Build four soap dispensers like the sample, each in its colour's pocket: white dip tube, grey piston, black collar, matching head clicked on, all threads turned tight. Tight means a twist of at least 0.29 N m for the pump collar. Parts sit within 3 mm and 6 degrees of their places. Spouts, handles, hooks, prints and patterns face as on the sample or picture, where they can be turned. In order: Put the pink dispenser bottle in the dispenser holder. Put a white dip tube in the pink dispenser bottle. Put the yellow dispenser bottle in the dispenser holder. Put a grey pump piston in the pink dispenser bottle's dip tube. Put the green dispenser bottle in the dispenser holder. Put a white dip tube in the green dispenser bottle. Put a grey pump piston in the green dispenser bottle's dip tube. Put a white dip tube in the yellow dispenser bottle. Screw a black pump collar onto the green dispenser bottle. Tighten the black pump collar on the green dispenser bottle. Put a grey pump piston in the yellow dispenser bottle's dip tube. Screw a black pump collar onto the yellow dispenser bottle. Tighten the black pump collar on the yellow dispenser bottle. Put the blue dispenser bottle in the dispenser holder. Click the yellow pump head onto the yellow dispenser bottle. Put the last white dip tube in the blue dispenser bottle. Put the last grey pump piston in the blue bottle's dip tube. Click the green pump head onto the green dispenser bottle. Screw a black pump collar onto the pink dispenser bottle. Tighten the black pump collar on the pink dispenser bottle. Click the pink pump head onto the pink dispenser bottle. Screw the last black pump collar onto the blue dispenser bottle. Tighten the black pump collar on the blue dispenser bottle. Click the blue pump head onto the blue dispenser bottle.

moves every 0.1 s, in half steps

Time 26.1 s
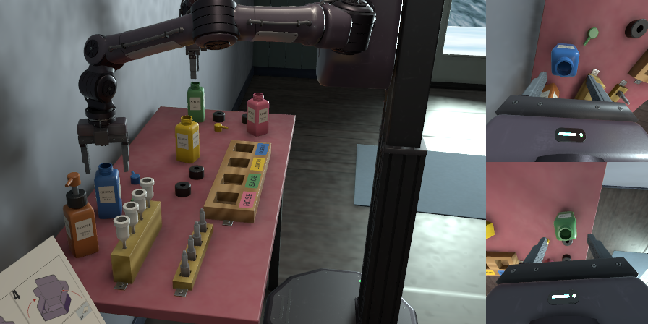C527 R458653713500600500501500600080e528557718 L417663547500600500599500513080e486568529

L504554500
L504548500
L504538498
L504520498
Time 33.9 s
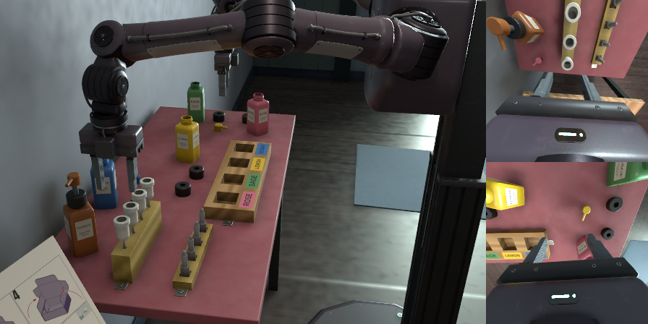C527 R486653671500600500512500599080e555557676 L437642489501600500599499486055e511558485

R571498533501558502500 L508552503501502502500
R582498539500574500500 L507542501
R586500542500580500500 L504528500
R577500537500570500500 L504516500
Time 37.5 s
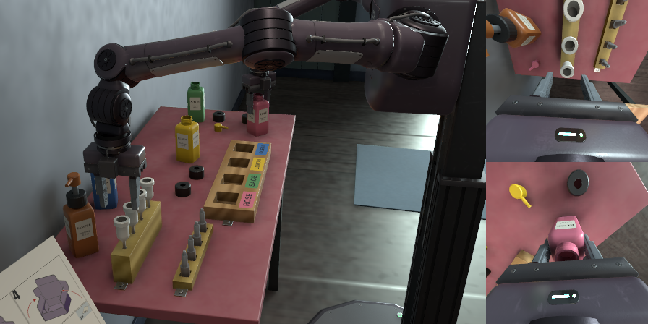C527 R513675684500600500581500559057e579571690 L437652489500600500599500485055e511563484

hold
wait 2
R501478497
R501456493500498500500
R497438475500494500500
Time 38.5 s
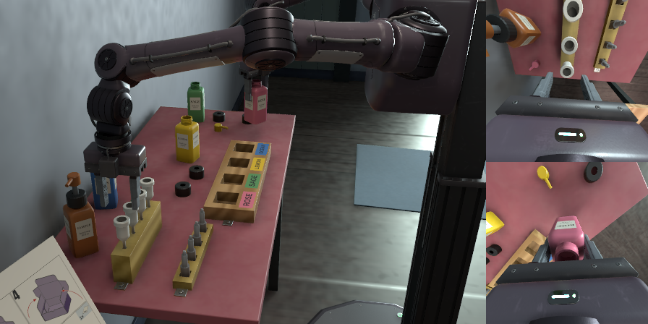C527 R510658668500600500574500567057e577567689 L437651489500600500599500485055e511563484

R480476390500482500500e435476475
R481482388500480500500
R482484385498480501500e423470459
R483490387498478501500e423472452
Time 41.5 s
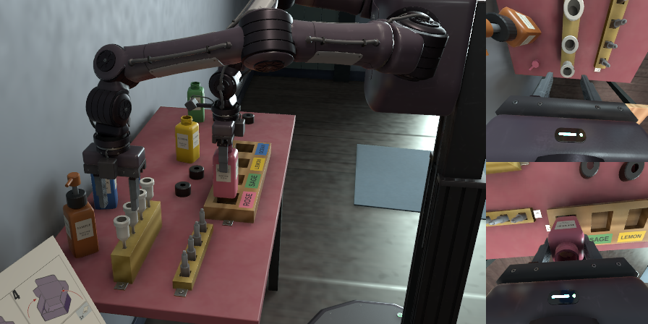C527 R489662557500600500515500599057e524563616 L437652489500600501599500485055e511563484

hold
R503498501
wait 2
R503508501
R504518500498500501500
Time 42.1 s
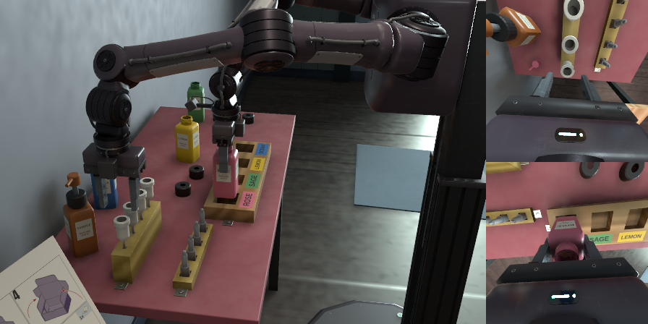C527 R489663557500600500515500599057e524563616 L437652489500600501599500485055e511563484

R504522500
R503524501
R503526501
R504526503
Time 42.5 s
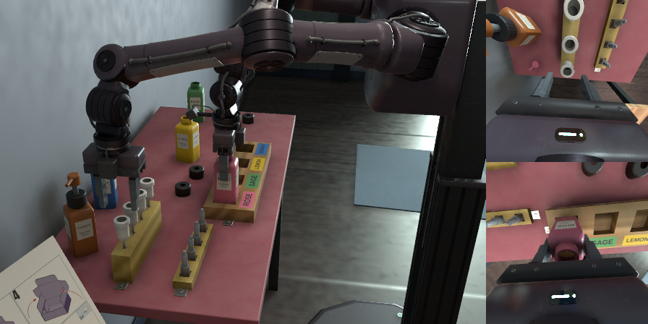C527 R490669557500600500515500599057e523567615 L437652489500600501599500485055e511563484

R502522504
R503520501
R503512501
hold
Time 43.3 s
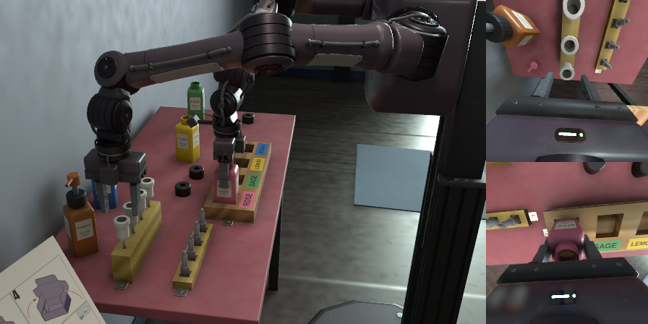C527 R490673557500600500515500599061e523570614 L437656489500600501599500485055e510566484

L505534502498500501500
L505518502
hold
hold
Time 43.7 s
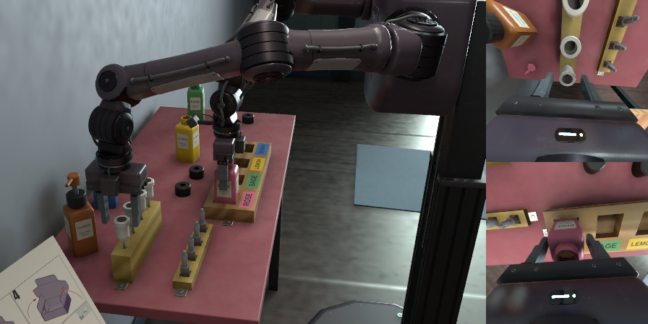C527 R490673557500600500515500599075e523570615 L437661489500600500599500485055e510569484

L507498501500500500469
hold
L505498502
hold
hold
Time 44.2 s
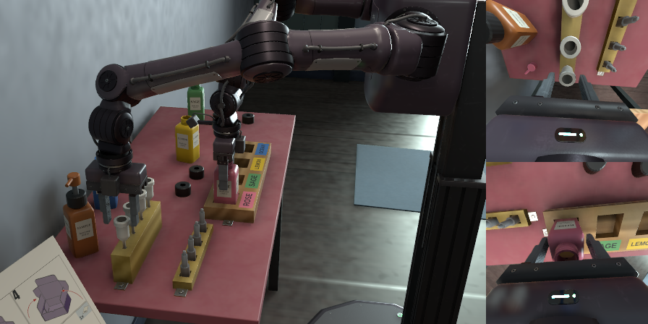C527 R490673557500600500515500599075e523570614 L437661489500600500599500485041e510569485

hold
hold
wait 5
L506496504
L507496506
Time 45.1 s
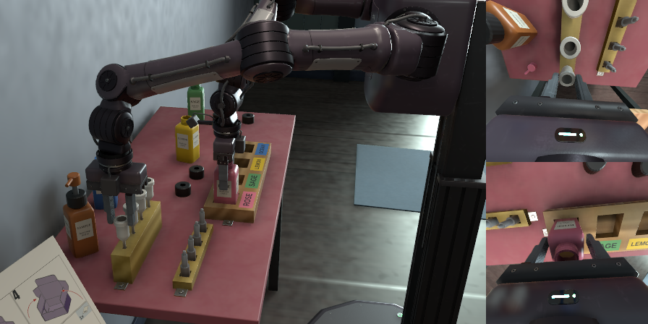C527 R490673557500600500515500599075e523570614 L437661489500600500599500485032e510569485

hold
hold
R501478502 L508476503
R501452502 L508450503
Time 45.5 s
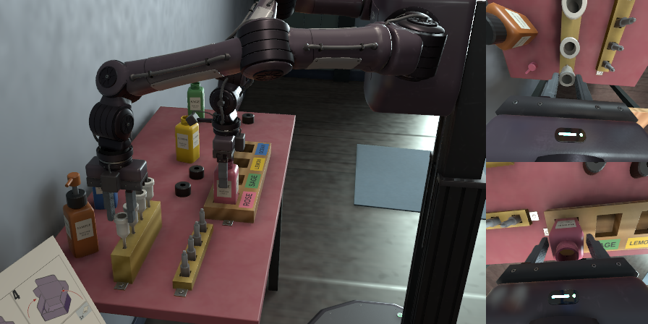C527 R489670557500600500515500599075e523569615 L437658489500600500599500485032e510567484

R504420503e504452509 L505418502
R502404510e508440512 L511400504
R486416546500504500500 L537400518
R469442585500508500505 L564412534e533438452
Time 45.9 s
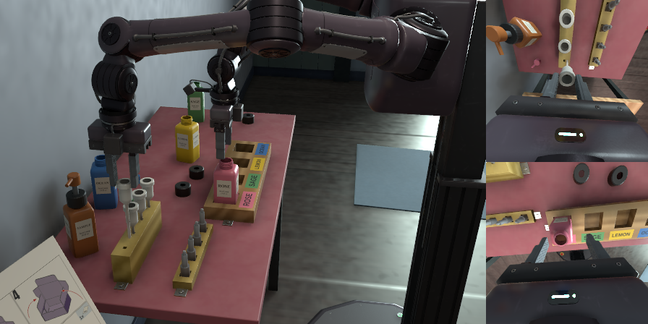C527 R487653563499600500517500599075e525557621 L442638492499600500599501485032e514556479

R459468605499510498500 L581430551e539444451
R458488612499510498500 L592448565e537454461
R457498615500512500500 L595462575e531456477
R455500616501512502500 L591466581e524460491
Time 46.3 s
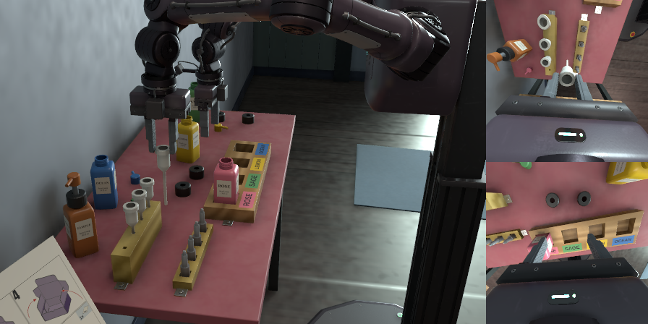C527 R477650588500600499525501597080e528554635 L461627506499600500599501485032e523544469

R455504616500512500500 L587470587e517460508
R456506613500514500500 L582472592e507466519
R456506613501512502500 L575474600e497470532
R458506612503510501500 L569478605e494466549
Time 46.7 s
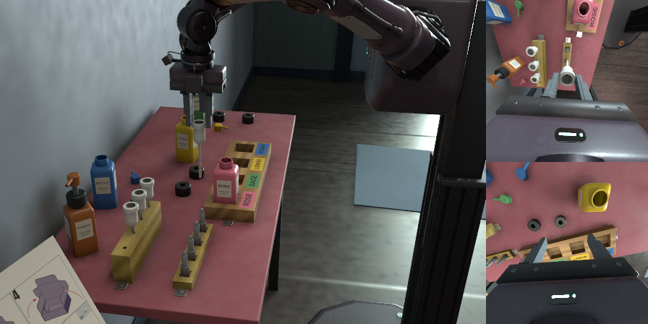C527 R466651613500600500534500594080e530555643 L477621527499600500599501485032e526536471

R462506604500510500500 L564482609e488472559
R468506588500508500500 L557484608e481484564
R477504564 L545494602e477494568
R486502537501502502500 L535506590e476502566
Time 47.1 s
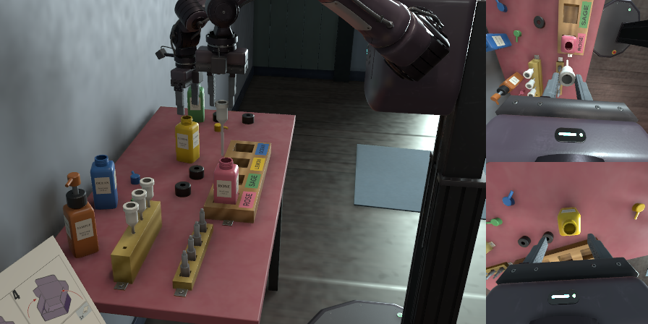C527 R459653630500600499539501592080e530558645 L488619550500600499599500485032e523531484

R494498520 L522514562e478508552
R499498512 L512518536
L507516515
L504512503
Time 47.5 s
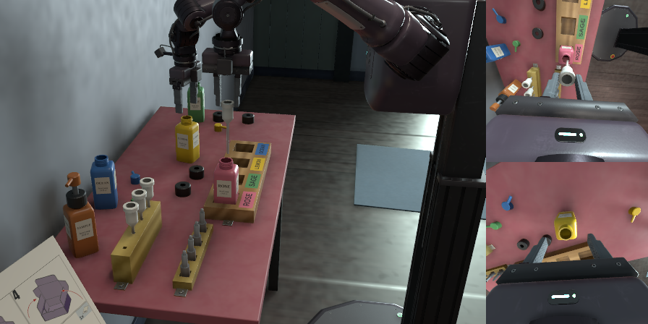C527 R458653632500600499539501592080e530559645 L490622557500600500599500485032e520533491

R503498496
hold
hold
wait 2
L501500497
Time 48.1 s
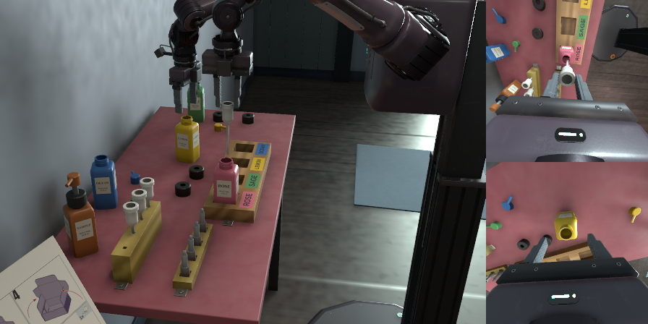C527 R458653632500600500539501592080e530559645 L490623557500600500599500485032e520533491

R505500496 L498500496
hold
hold
hold
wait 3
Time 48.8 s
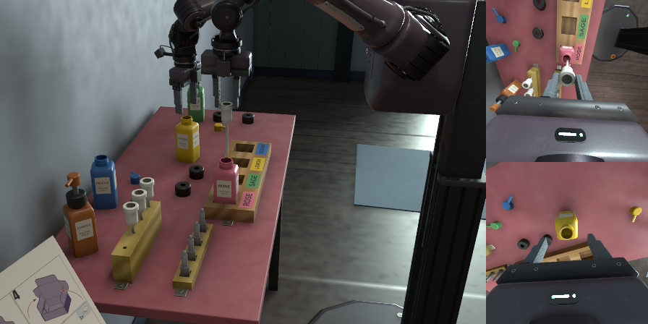C527 R458653632500600500539501592080e530559645 L490623557500600500599500485032e520533491

L504514498
L501534497
L501556497
L501570497
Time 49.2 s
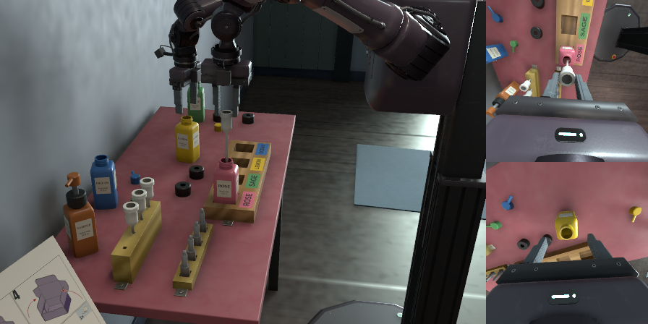C527 R458653632500600500539501592080e530559645 L489628557500600500599500485032e517537491

L501576497e479536512
L502572499e482534513
L504556498e485528511
L504538498
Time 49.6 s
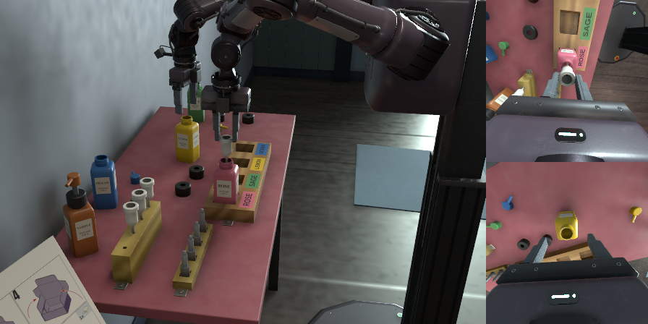C527 R458653632500600500539500592080e530559645 L489646556500600500599500485032e514544493

L502530499
L502530499
L502530499
L502530499
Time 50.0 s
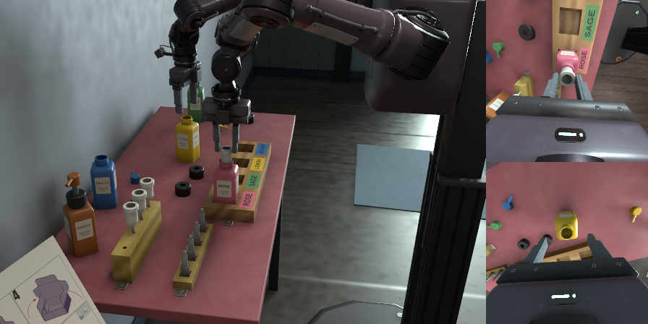C527 R458653632500600500539501592080e530559645 L489653556500600500599500485032e512548494

L502528499
L504526498
L504514498
L502504499
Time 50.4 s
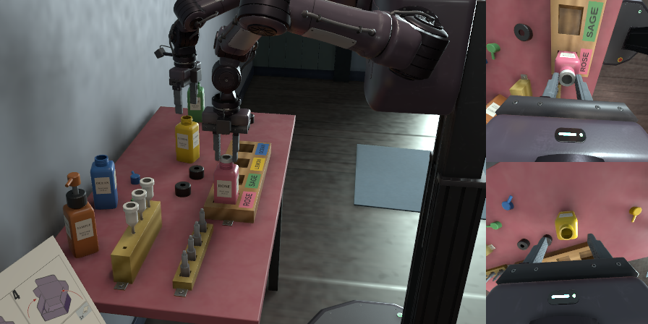C527 R458653632500600500539501592080e530559645 L489658556500600500599500485032e511551495

hold
hold
R504518498 L502500499500500500518
R504538498
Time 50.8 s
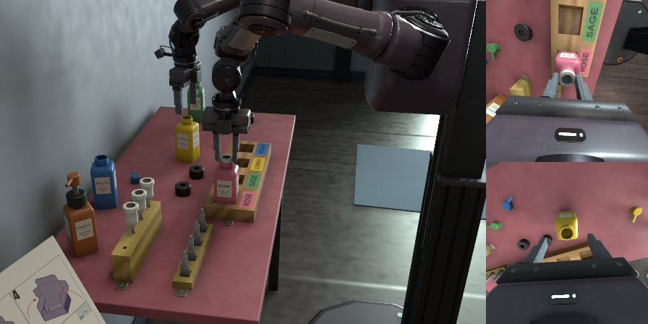C527 R458655632499600500539501592080e529560644 L489658556500600500599500485032e511551495

R504550498e489548485
R504554498
R504556500
R504552500
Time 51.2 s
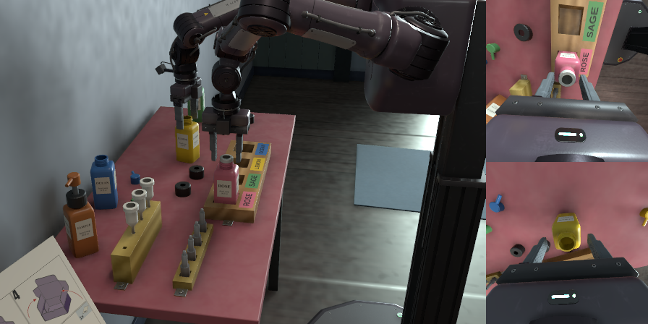C527 R458667632500600500539500592080e528568643 L489658557500600500599500485050e511551495

R504546498
R504536498
R504520498
hold
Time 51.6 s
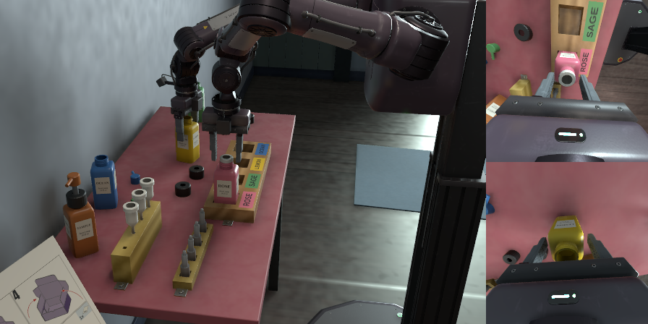C527 R458675632500600500539500592080e527574642 L489658556500600500599500485050e511551495

hold
R504496500502500499469
hold
hold
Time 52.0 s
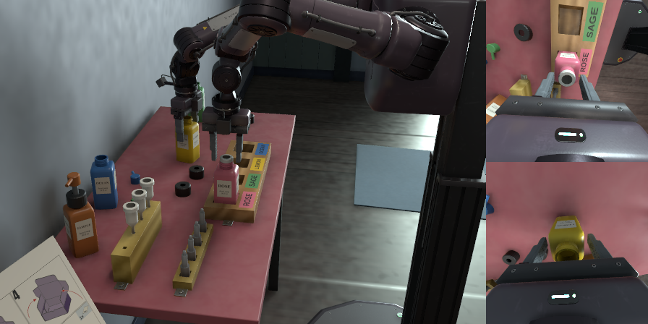C527 R458675631500600500539500592075e527574641 L489658556500600500599500485050e511551495

hold
hold
hold
hold
hold
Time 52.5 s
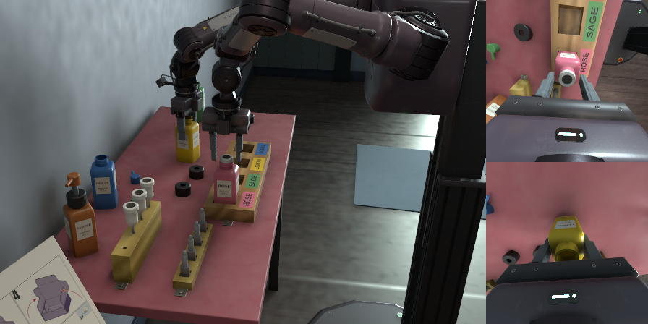C527 R458675631500600500539500592057e527574641 L489658556500600500599500485050e511551495

R504478500500500500490 L501478497
R509456496 L499460489500498500500
R532438483500496500500 L491462458500490500500e513478465
R559432466500490500500 L482478423500484500484e517486446
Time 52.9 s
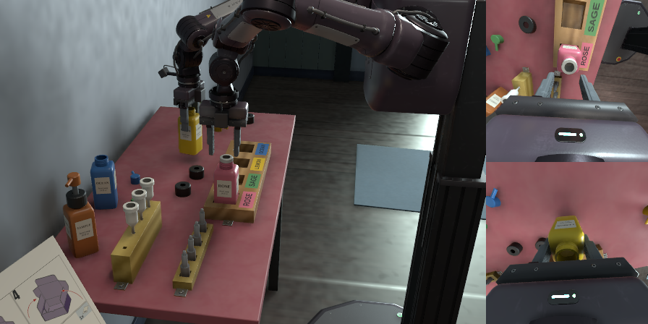C527 R462665629500600500537500593057e529567646 L487652550500600500599500490050e513547491

R581440451500486500500 L471500401500476500500
R594456441499482498500 L469520391500472500500e515534423
R598472437499480498500 L468532389500470500500
R598482437499482498500 L467538392500468500500
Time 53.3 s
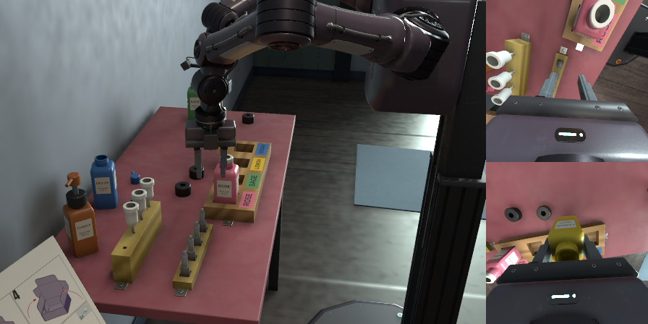C527 R482657616500600500524500597057e536558657 L480657527500600500599500511036e517552474

R593496444499484498500 L468538394500468500500e520546440
R578512455499488498500 L470536397500470500500
R552522469499492498500 L475534408498476501500
R526526486500496500500 L478528424499482503500e515534471
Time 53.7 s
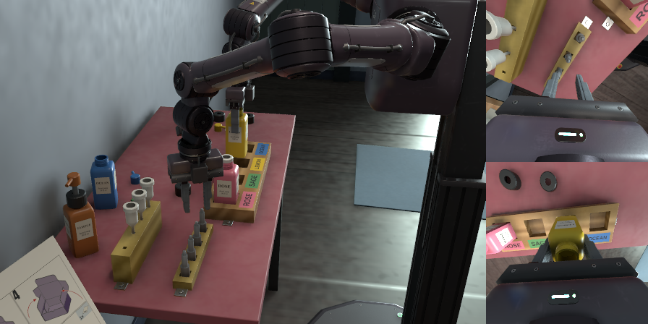C527 R496658608500600500516500599057e539559661 L474664507500600500595499530034e522560462

R512522497500498500500 L484520448500488500500e510528480
R506512499 L491512467500494500500
R503504501 L496504482
L499502489498498501500
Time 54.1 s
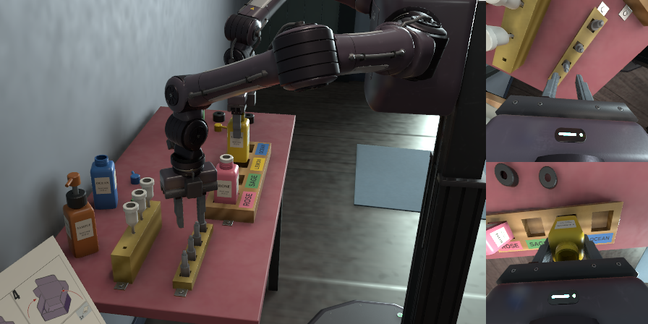C527 R497662607500600500516500599057e538560660 L472668498500600501593499536034e525564458

hold
hold
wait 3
R502498504 L502496504
hold
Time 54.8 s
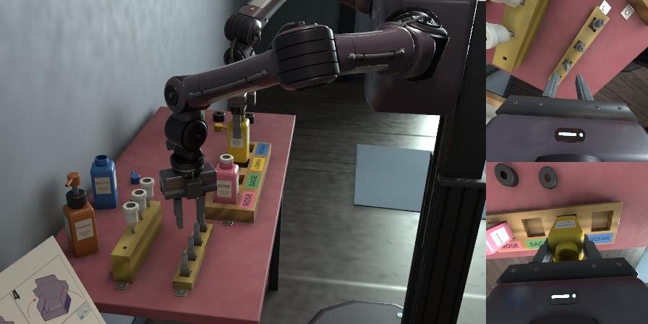C527 R497662607500600500516500599057e538560660 L471668497500600500593500536034e524564458

L504498503
hold
hold
hold
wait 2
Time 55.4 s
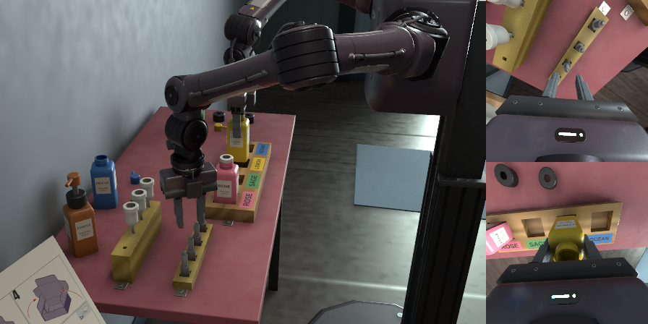C527 R497662608500600500516500599057e538560660 L471668498500600500593500536034e524564458

R504508500
R507516501498498501500
R505522502
R504524503
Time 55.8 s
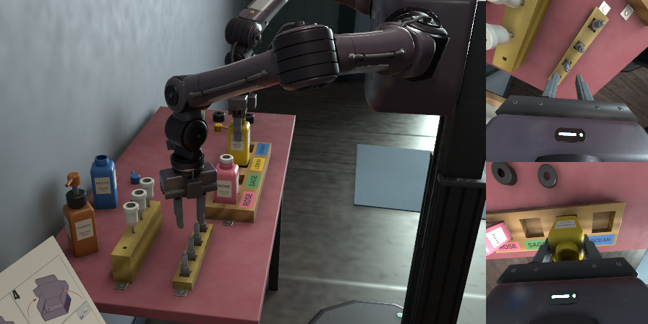C527 R497664608500600500515500599057e538562661 L471668498500600500593500536034e524564458

R503526501
R503526501
R503524501
R503522501
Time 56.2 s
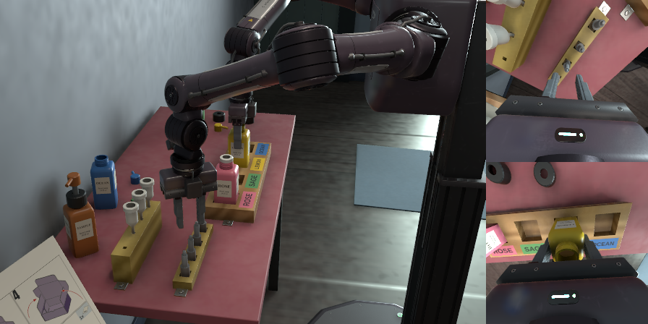C527 R498671608500600500515500599057e537565660 L471668498500600500593500536034e524564458

R503512501
R503504501
hold
hold
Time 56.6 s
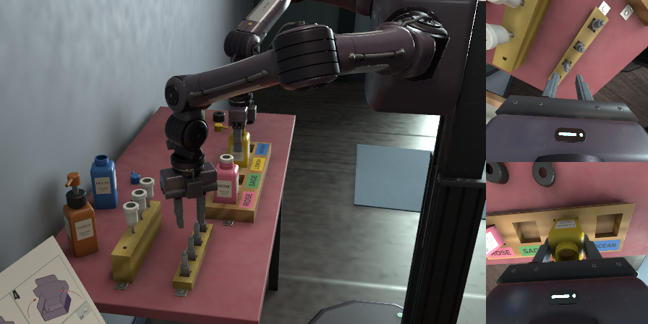C527 R497673608500600500515500599057e537566660 L471668498500600500593500536034e524564458

R503500501500500500518 L501514502
L502530504
L504536503
L503536501
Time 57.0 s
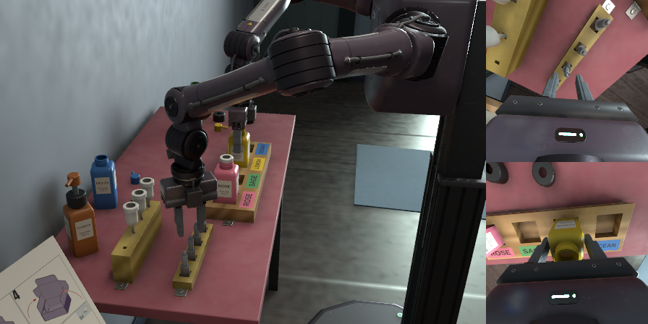C527 R497673608500600500515500599074e536566659 L471674498500600500593500536034e523566459

L503534501
L503532501
L503530501
L503526501
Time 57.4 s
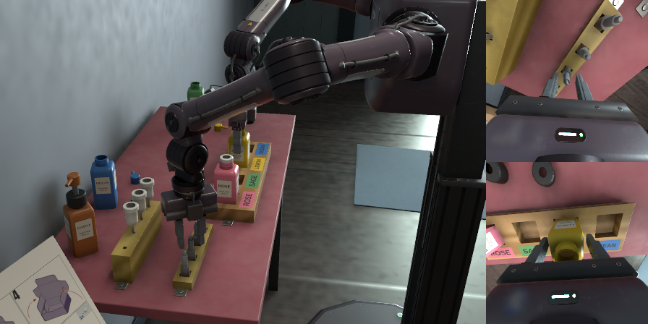C527 R497673608500600500515500599075e536567659 L471682498500600500593500536034e522570461

L503514501
hold
hold
L503498501501500502472
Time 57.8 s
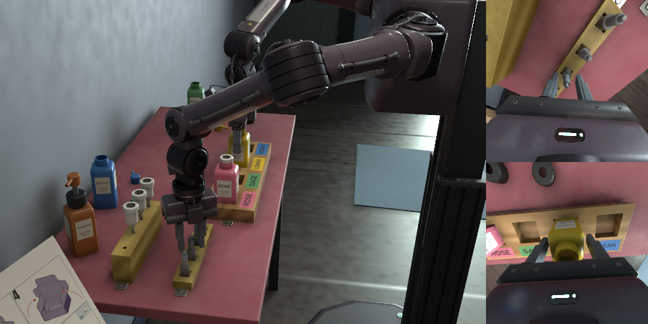C527 R497673608500600500515500599075e536566659 L471683498500600500593500536034e521571461

hold
hold
hold
hold
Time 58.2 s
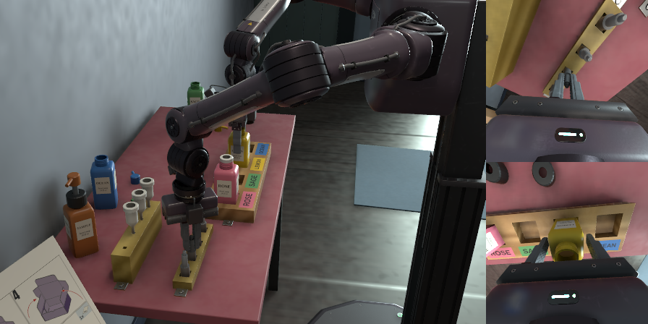C527 R497673608500600500515500599075e536566659 L471683498500600500593500536011e522571461

hold
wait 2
R503478501 L503478501
R503454501 L503454501
R503426501 L509428505e509462491
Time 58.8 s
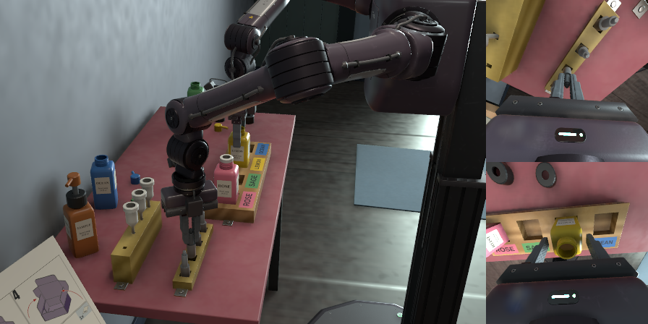C527 R497666608500600500515500599075e537564660 L471677498499600500593500536011e523569459

R504410509500506500500 L518410511
R505418544500522500500 L538404524499502498500
R508440583500540500505 L559412537499504498500
R509466609500556500500 L573422548500506500500
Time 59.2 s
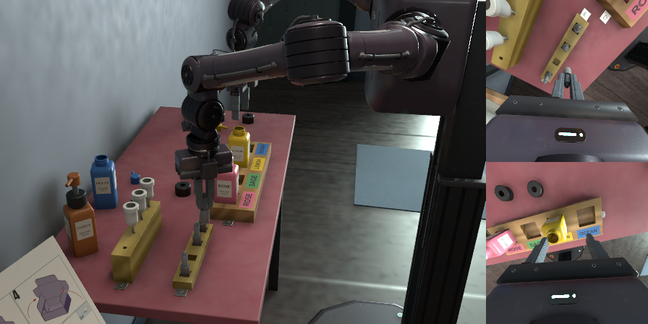C527 R498650620499600500536501593075e546557668 L481657504499600501594500534011e528561455

R508488617500566500500e558504553 L580434553
R507498620499574498500e557506546 L586446557499504498500
R507502618500578500500 L589452558499506498500e499466512
R508504617502580499500 L591456557e497460517
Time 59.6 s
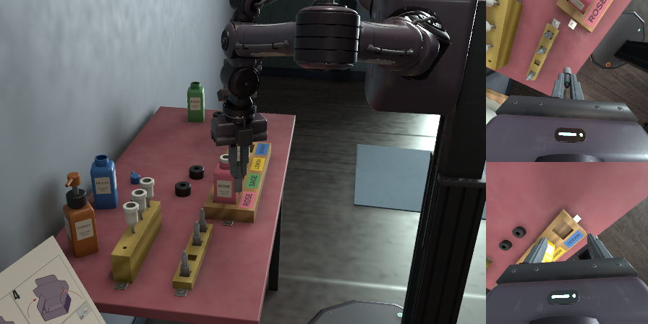C527 R499650646500600499581501559080e560559680 L499645517499600500595501531011e531555453

R508504617502578499500 L591460557499504498500e492464521
R508506616500572500500 L583468550e491460528
R509506613500566500500 L569474543e491460528
R508506598502552499500 L549480530502502499500e493474523
